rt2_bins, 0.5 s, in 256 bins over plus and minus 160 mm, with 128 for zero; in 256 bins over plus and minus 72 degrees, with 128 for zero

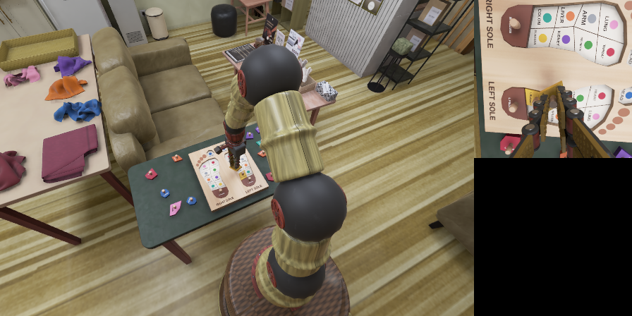R 520 -119 105, 0 -1 -100, 100 4 0, 11. Base. Camera 40 154 967, 49 -28 -83, -50 -87 0

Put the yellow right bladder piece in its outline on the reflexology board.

0 112 198 108 128 128 87 242 128 128 128
